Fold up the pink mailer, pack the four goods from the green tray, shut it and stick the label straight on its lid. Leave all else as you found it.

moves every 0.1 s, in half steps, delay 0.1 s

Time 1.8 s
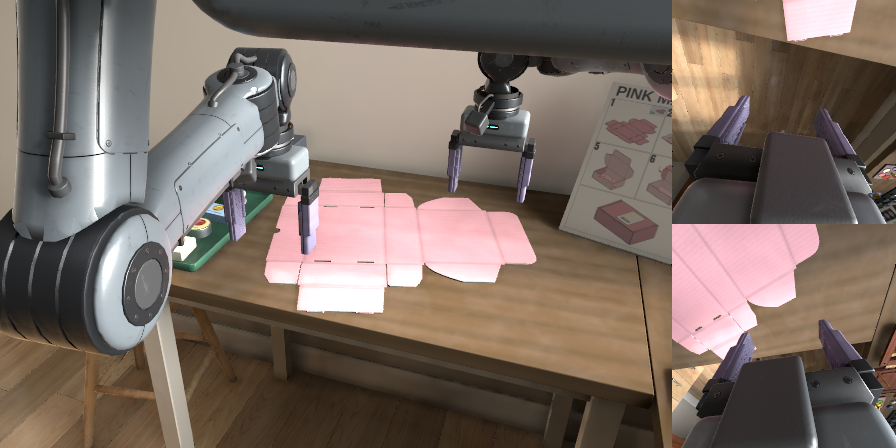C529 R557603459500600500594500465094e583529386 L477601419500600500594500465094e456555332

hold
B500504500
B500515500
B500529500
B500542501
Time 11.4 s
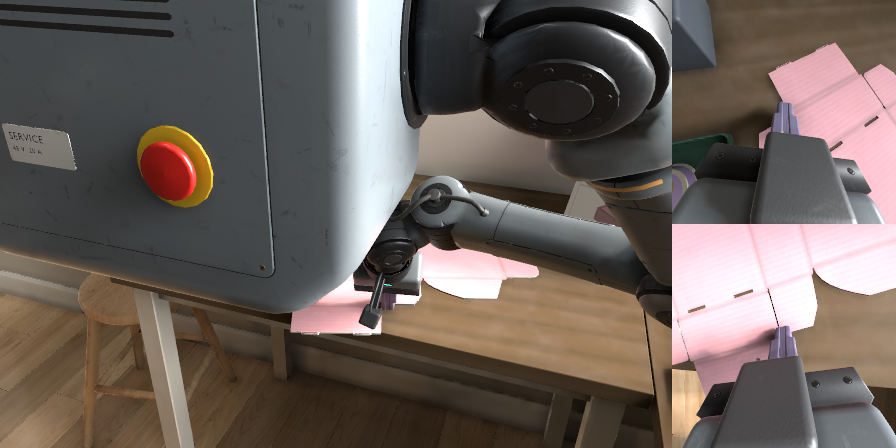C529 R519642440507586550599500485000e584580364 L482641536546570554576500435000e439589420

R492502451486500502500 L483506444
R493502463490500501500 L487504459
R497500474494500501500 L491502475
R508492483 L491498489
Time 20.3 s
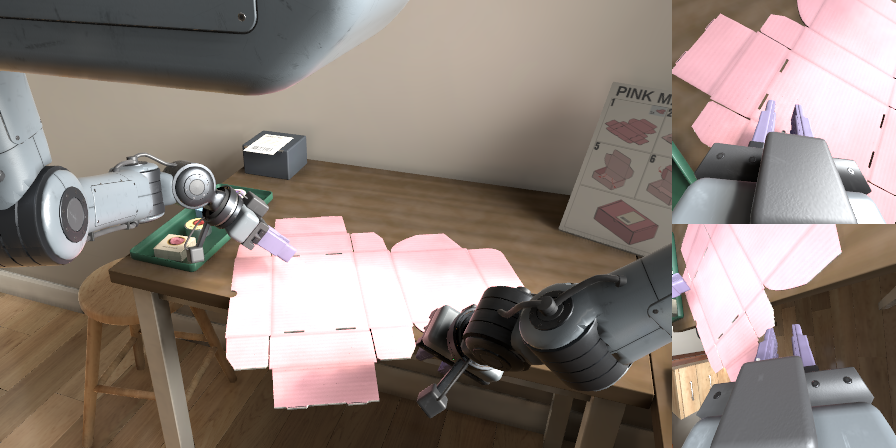C529 R530637403482576562588541475024e599537338 L475635473562573528544497410018e422569378

R456498504469460462500e491500570 L462502600489460522500
R460496505469464464500e481510573 L466502595488462520500
R464496505473468465500e470520562 L467502587490466517500
R476498503481476474500e469522542 L474502562494476515500
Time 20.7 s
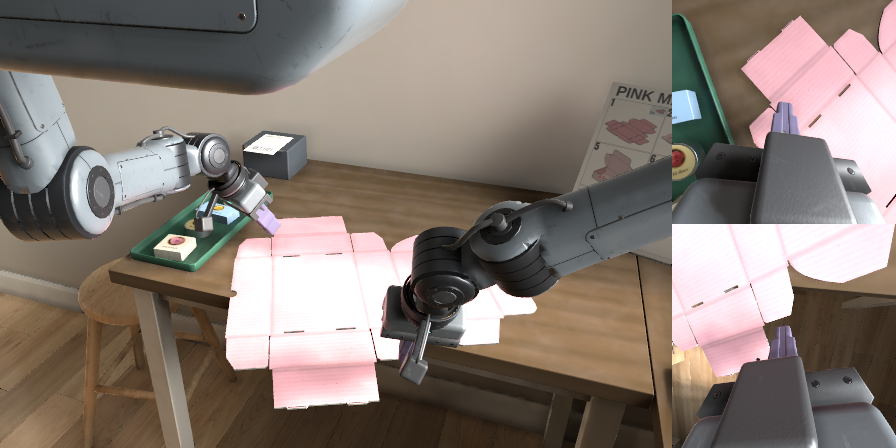C529 R521636404492592539599511497000e597537352 L468636495542584536568497427000e425568389

R486498502488486485500e475518525 L483500539495484511500
R494500499493494493500 L494502517
L499500504
hold
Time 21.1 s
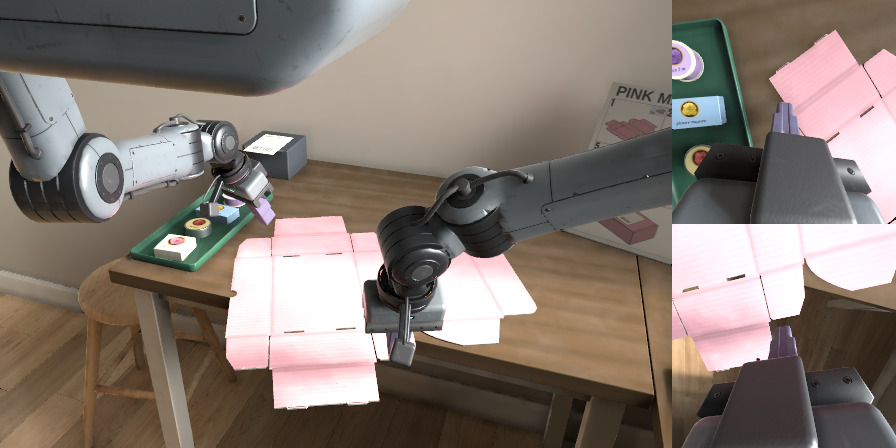C529 R518636404498595531600500506000e592541358 L465636502533587537575500434000e425567397

hold
R500520500 L495518505
R498538498 L487534508
R496542497 L488532504
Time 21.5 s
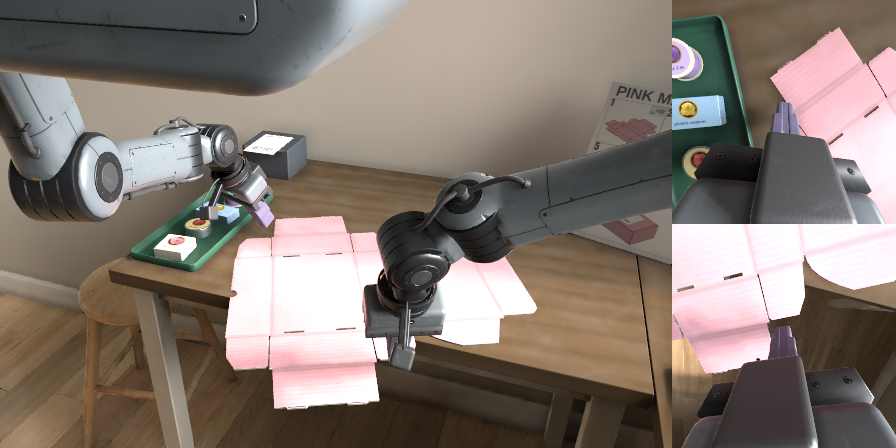C529 R518639404498595531600500506000e592541358 L464639503533587537575500434000e425567398

R497538494 L496520499
R499528496 L502510498
R498516496
hold
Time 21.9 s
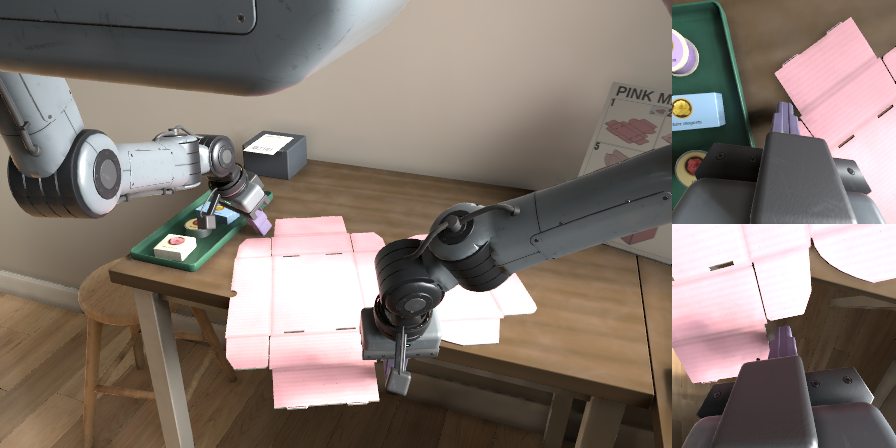C529 R517646403498595531600500506000e589544359 L462642503533587537575500434000e424567399

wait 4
R502500500
hold
R502500500
hold
hold
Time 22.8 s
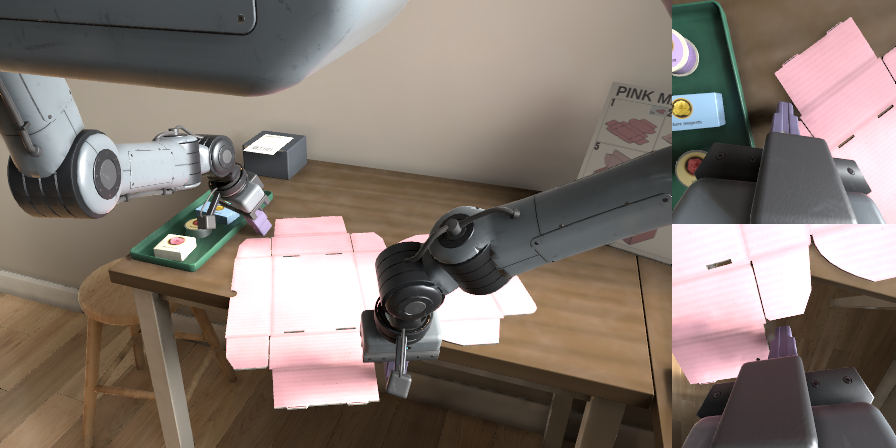C529 R517646403498595531600500506000e589544359 L462642503533587537575500434000e424567399

R491498505e493500511 L513500492
R482496504500498500500 L522500485
R487498490500494500500 L515500474
R494500471498492500500 L499498462
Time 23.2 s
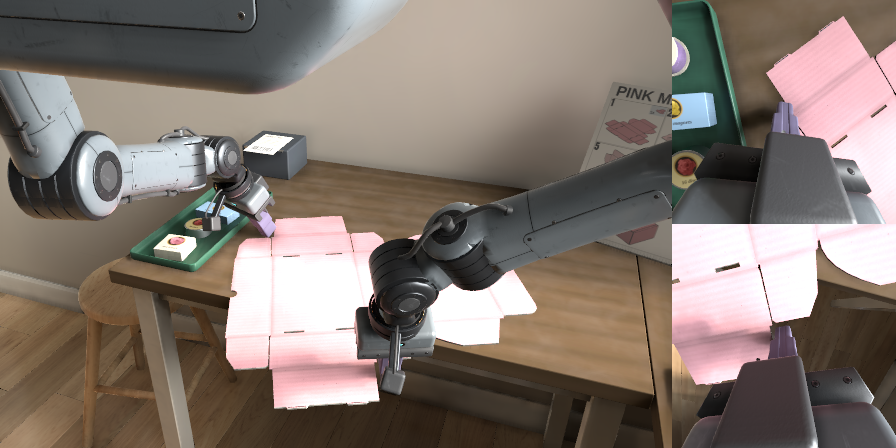C529 R515646404497595531600500507000e588544361 L465642501533587537575500434000e425567398

R499500460498490500500 L492502451
R501500460500490500500 L492504451
R501500462500492500500 L490502455
R499500464 L491504459
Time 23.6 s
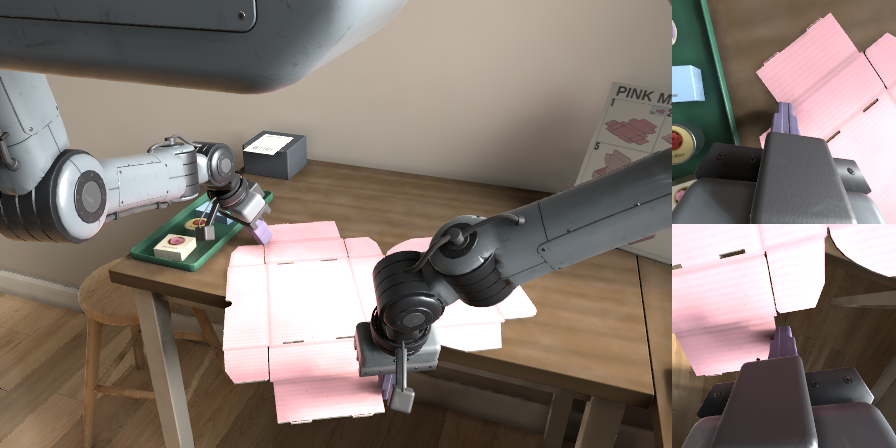C529 R515646396495595530599500514000e590543359 L464641491533587538575500434000e423568389

R501500474500498500500e504496501 L492504469
R502498484 L493502479
R509484489 L489490493
R515470490 L488476500500500500500
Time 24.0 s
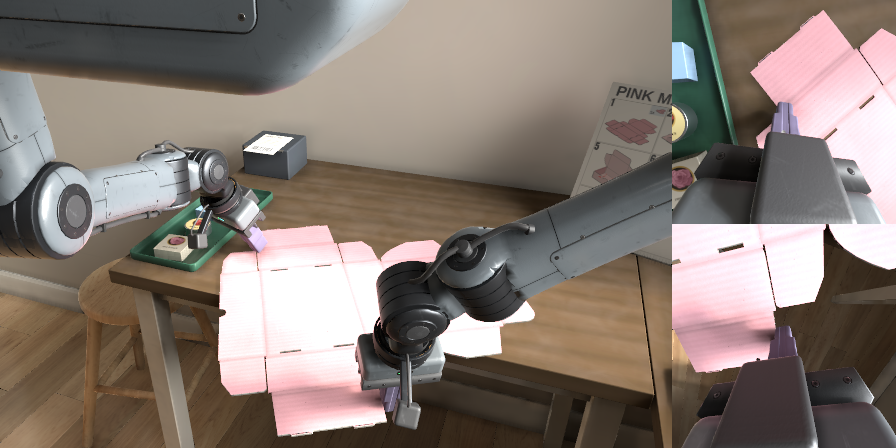C529 R515645391495595530599501516000e591542358 L462641485533587537575500434000e422569382

R514450498502504504500 L503464490503508496500
R513442504507510509540 L520460469507520489540
R520464512515522520540 L539476445510532483540
R531492520522534531540e526476464 L551496427511542478540e506498467
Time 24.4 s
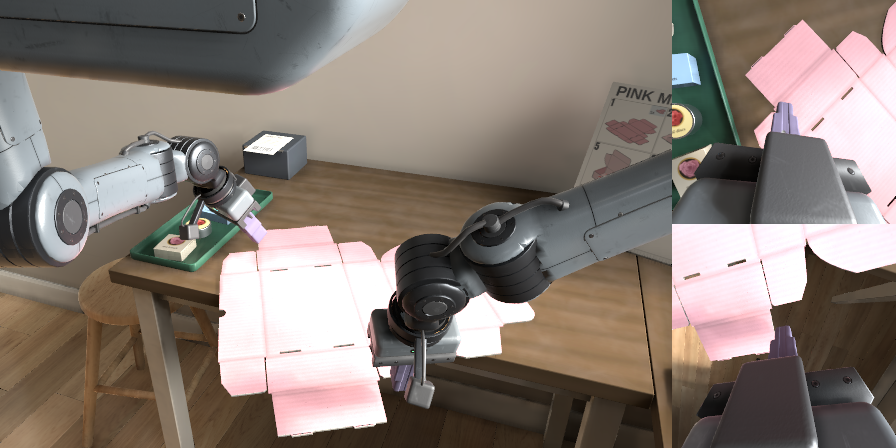C529 R518635391491594534599505510000e597536354 L464634481541583537568499427000e422569378

R540506525527542539540e516488456 L558504418513548476540e499498476
R546508528529544541540e508498451 L558502418515548474540
R546508528531544540540e500508452 L552504421513544476540
R546508526531544540500e491518459 L545504430511540478540
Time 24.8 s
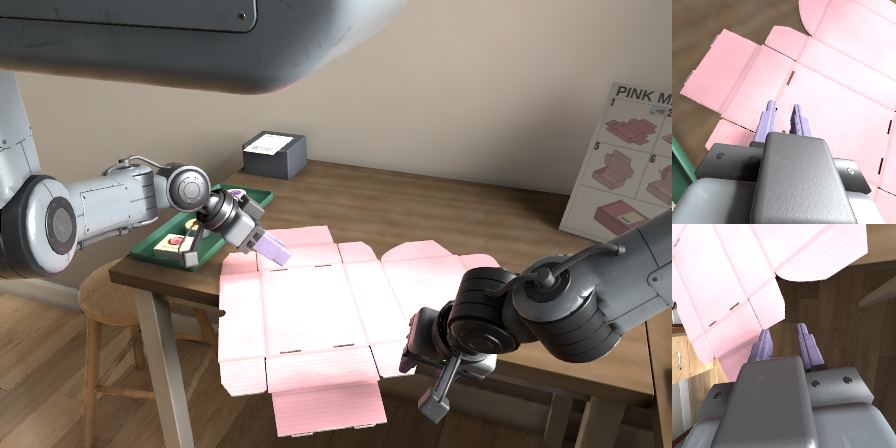C529 R526635395481583553594530486038e601533345 L475634465563572528543498410023e422568372

R546508524529542539500e483524466 L532502450508530483538
R541506523527540537500e478528473 L520500469505520489500
R528504516520530528500 L510500487
R517504510512518517500
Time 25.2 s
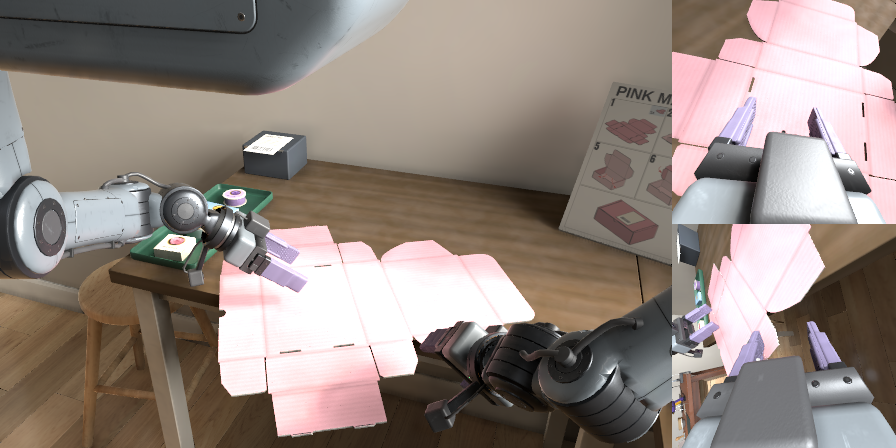C529 R536637401481561577571563468063e598538338 L483634453577562515520500402075e419568372

R509502505
R502500502502502502500
hold
hold
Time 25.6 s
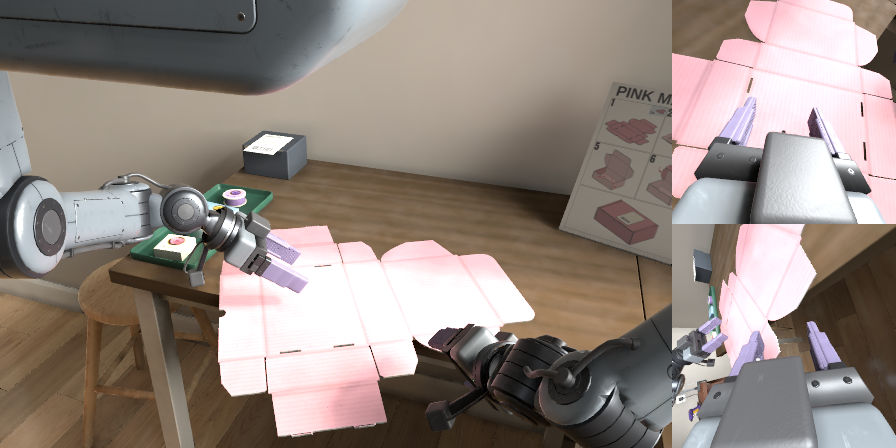C529 R538637402482557580566567466063e596540336 L483634453577562515520500402075e419569372

hold
hold
hold
R500502498
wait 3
L503500508500496500460
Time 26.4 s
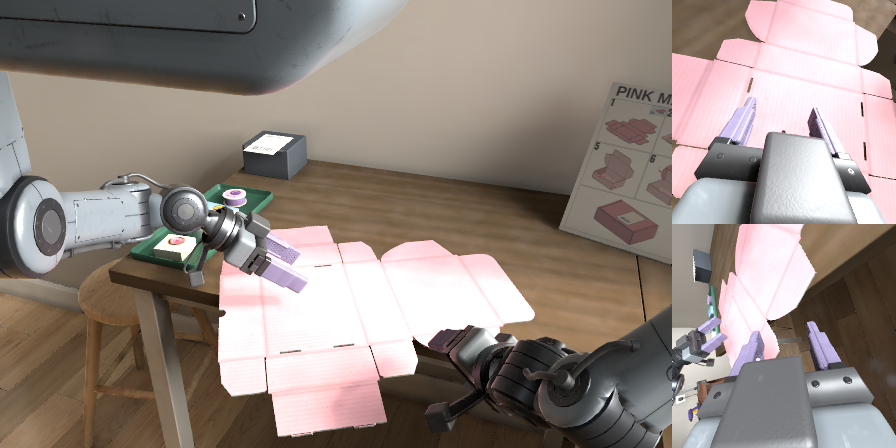C529 R538637402482557580566567466063e596540336 L483635453577562515520500402075e419569372

L508500517498490502460
L516502532497482504460
L522502546495474507500
L525500553493468509460
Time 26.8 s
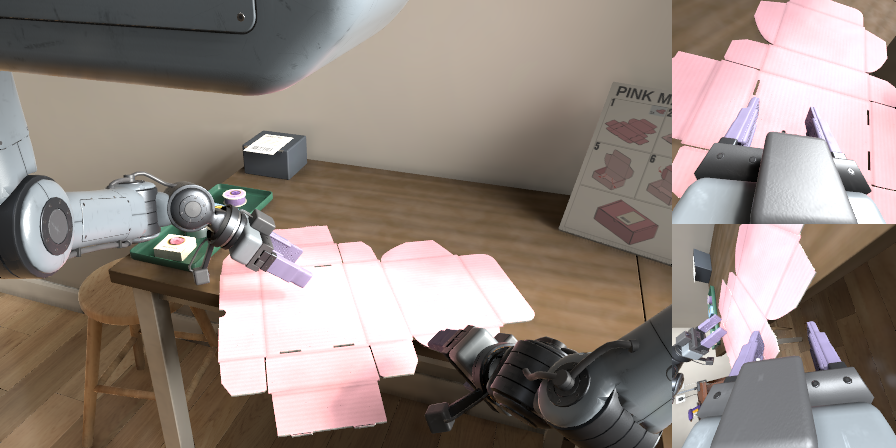C529 R538637402482557580566567466063e596540336 L484635457575564520527499404060e421568372

L525500553491466511460
L525502555493466511464e527496503
L526502557493466511500e518498512
L525500555493466511500e511500521
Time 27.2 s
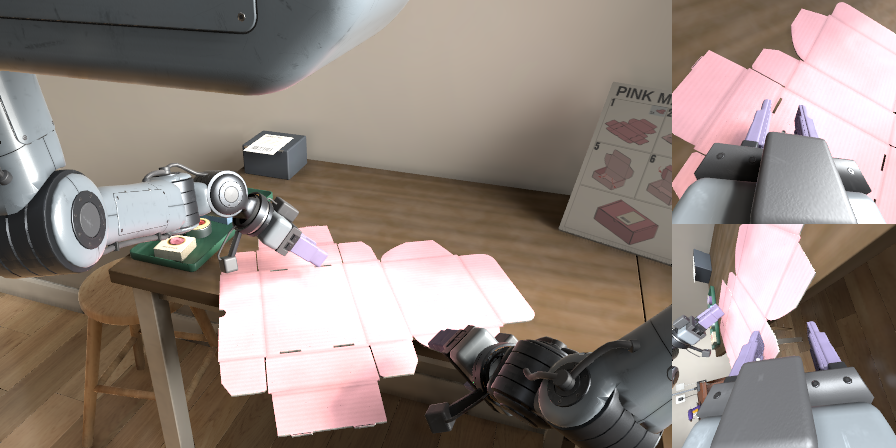C529 R538637402482557580566567466063e596540336 L490635469563570533550496413035e429568373

L527500555493464509500e515500526
L525502555493464509500e523498535
L525502555493466511500e520496548
L525500555493466511500e525492555
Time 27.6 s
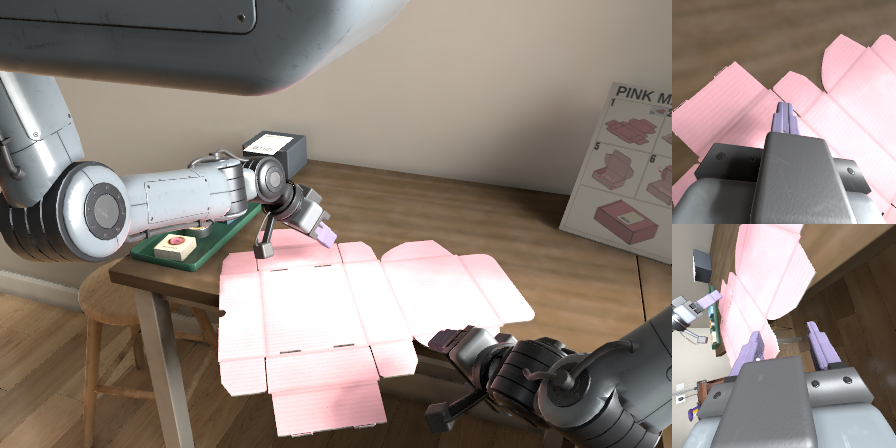C529 R538637402482557580566567466063e596540336 L496636482548576544571496430000e433567379

L525502555493466509500e530488563
L525504551493468509500e531486569
L520508546493472509500e527482569
L512520529497482506500e515484555
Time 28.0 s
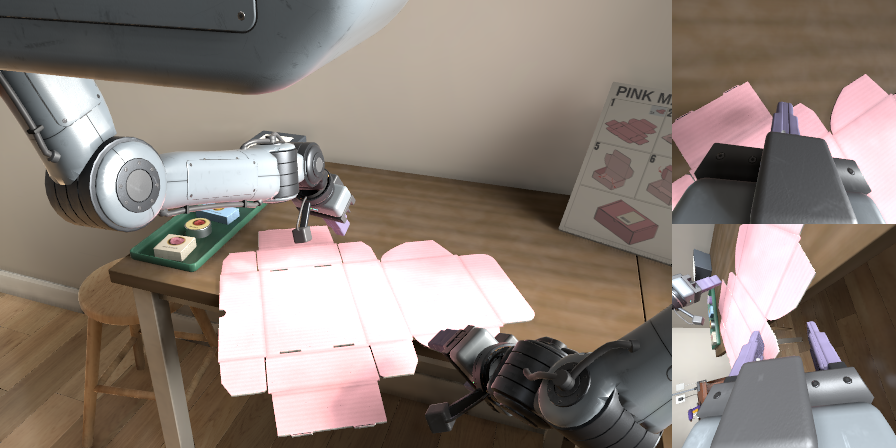C529 R538637402482557580566567466063e596540336 L502636493530581549587498450000e439565393

L503530510499492504500e508490529
L499526494e503498508
L502514488e499502494
L504504481e496504484
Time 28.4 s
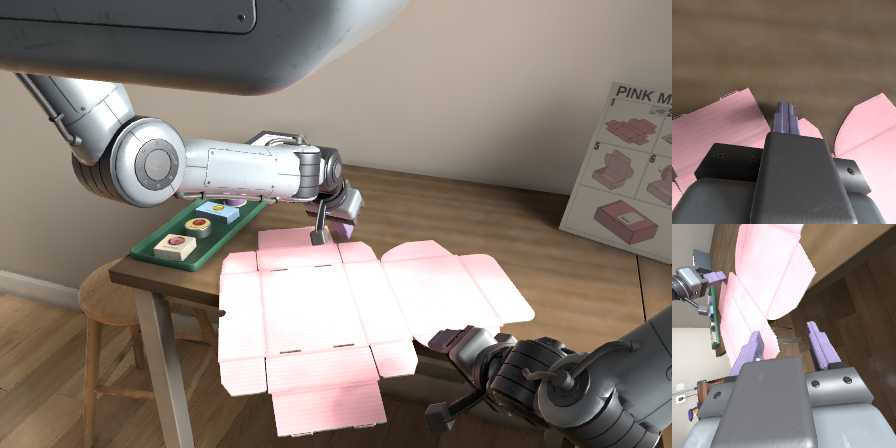C529 R538637402482557580566567466063e596540336 L503641497523583550591500458000e442563401

L505500473e495504478
L504500469
L504502471
L503504475
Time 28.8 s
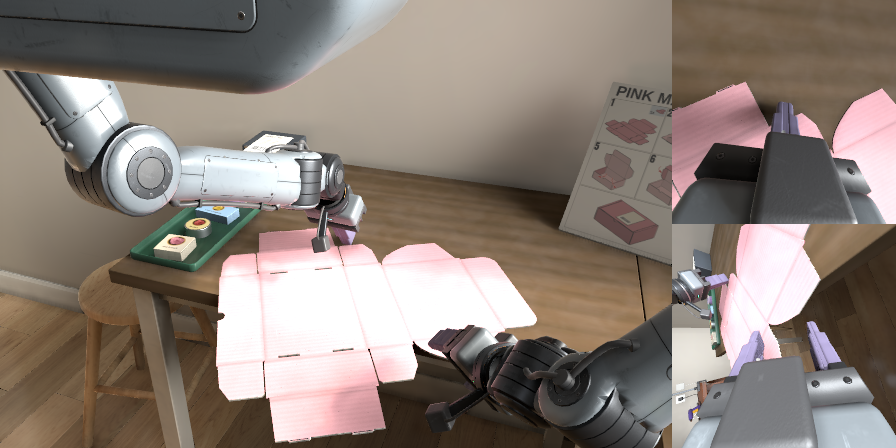C529 R538637402482557580566567467063e596540336 L504641492523583550591500458000e441564397

L502502482500500500500
hold
hold
hold
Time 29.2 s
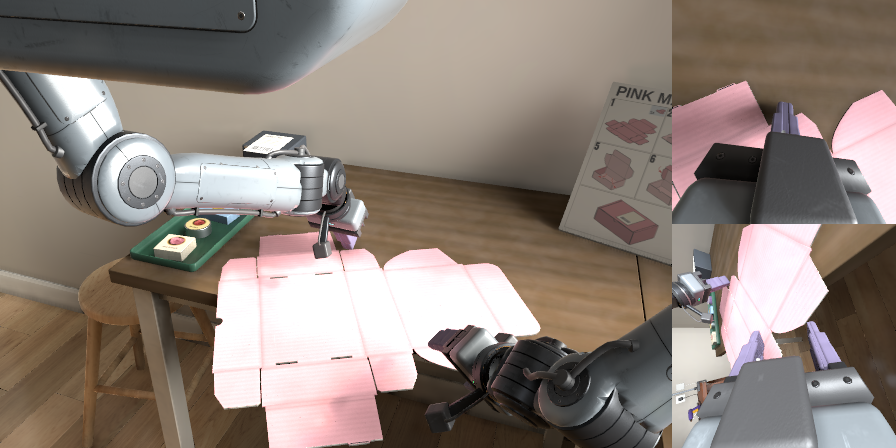C529 R538637402482557580566567466063e596540336 L504641488523583551591500458000e440565393

L499490504
L497476506
L490458497502504498500
L483452480503512496540
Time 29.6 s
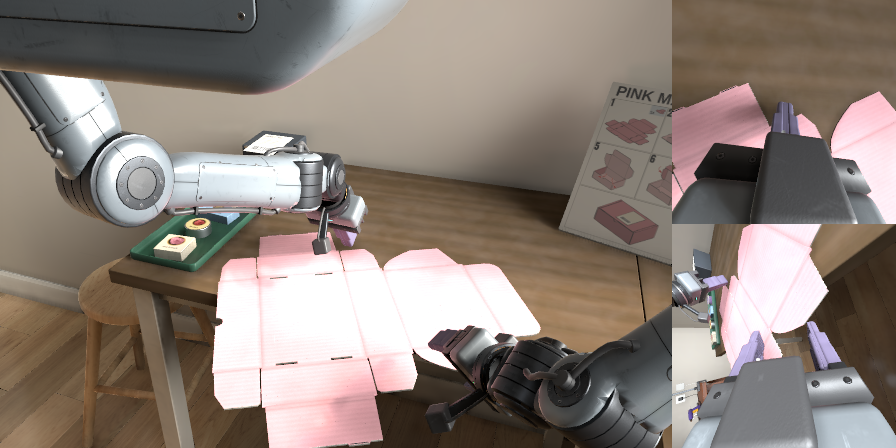C529 R538637402482557580566567466063e596540336 L504640489523583550591500458000e440565393

L477472463503522494540
L472492455507532491540
L472500453509536491540
L472502453509536491540
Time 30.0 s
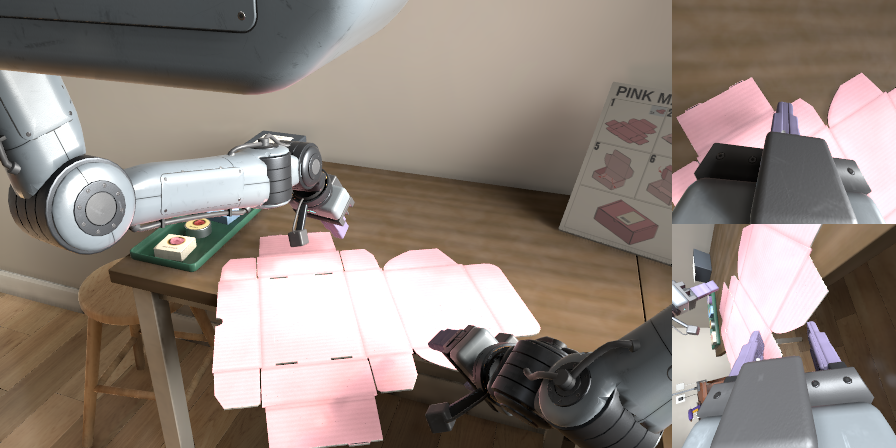C529 R538637402482557580566567466063e596540336 L499633482535580548583498444003e430568383

L472502455507536489540
L472502453507536489540
L472502453509536489530
R500502500 L472502451507536489500
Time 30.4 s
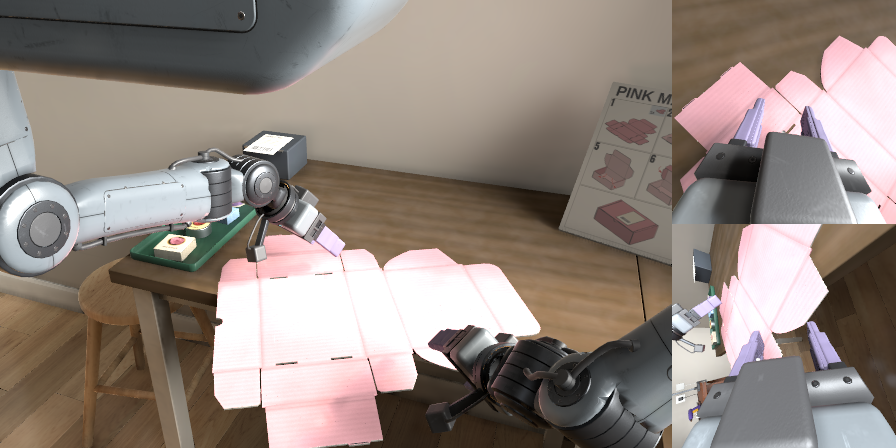C529 R538637402482557580566567467063e596540336 L493633471553574541564497424061e418569375

R498518500 L470502452507536489500
R496536501 L470502453507536489500
R493548505 L470504453507536489500
R492548517500498500500 L472504455507534489500
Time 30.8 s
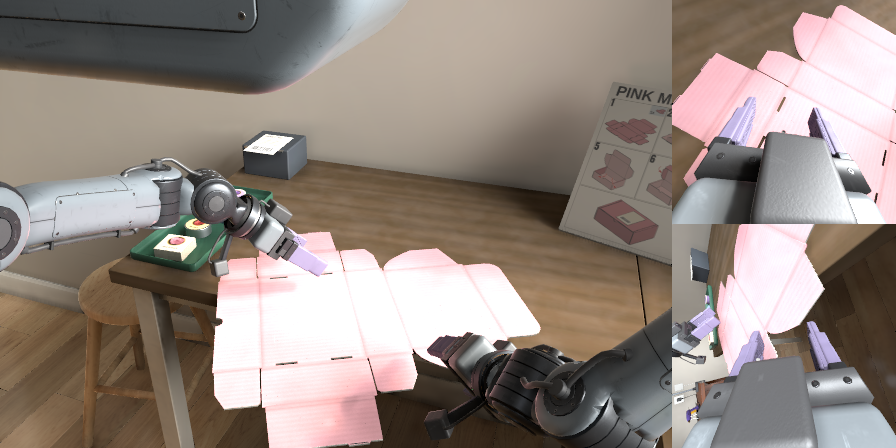C529 R538640402482557580566567467063e594543336 L487633462566568531544497410076e406568375

R492530533 L477518465505526491500
R495508543e492506529 L485532476503518496500
R499488540502498498500 L494538489504510498500
R500470532503494496500 L500534498
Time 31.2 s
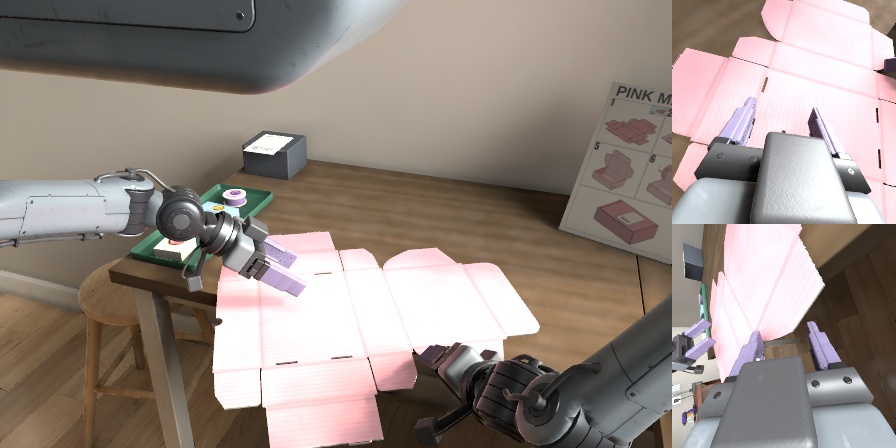C529 R536648408481557580566568467063e589547341 L481637452576562517522499402076e399567378

R500446512507488493500 L500520500
R498424496513482490494
R492416485516476486500e541456493 L498512496498500502500
R484418482520470481477
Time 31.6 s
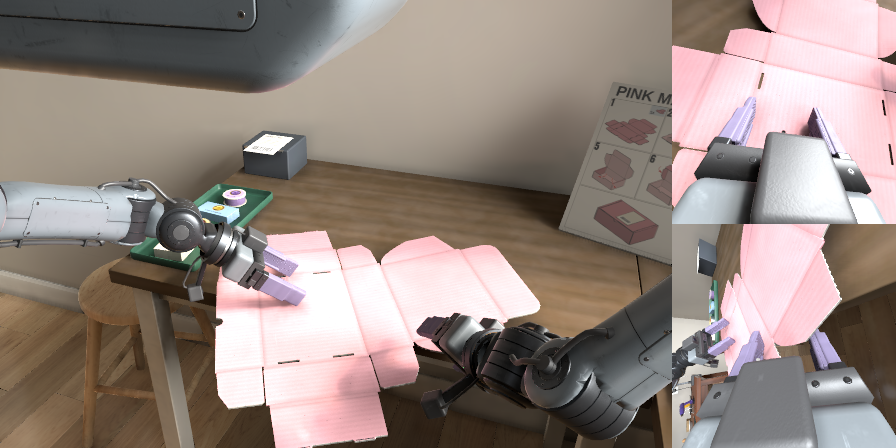C529 R535637412477553582572566477064e595541341 L481640453578561516520500402076e399567380

R472422484524466481500
R463430481524466481460
R474452489517478488460
R494476503507490495466
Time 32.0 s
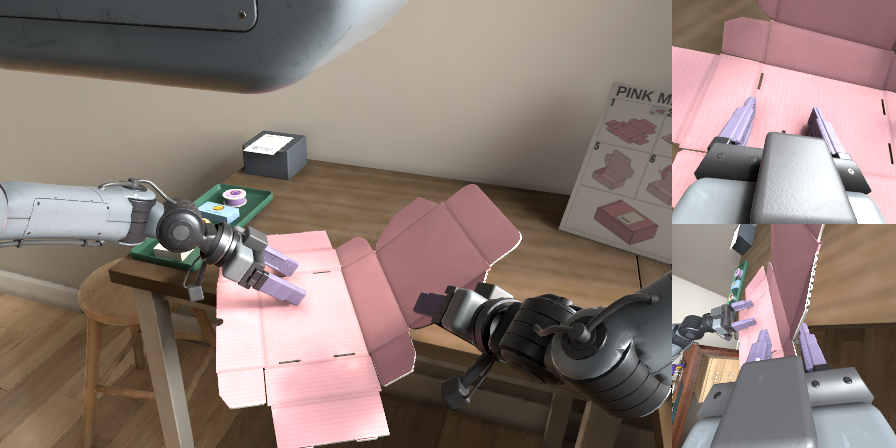C529 R530620408464545582583555506034e602533340 L482640453578561516520500402076e399567380

R502490504
R500496502
L497512494
hold
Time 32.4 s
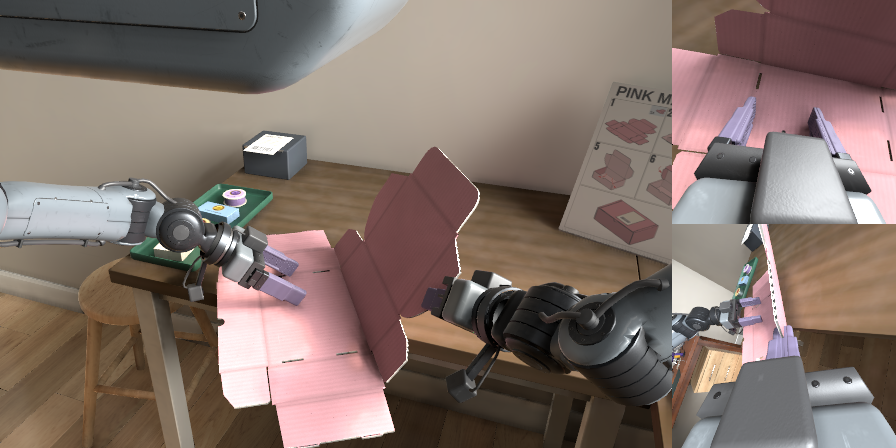C529 R529617408462543582584553511002e603531339 L482640453578561516520500402076e399567380

hold
R490494497505498489500
R479490497507496477500e493510509
R469486494510494464500e487518512
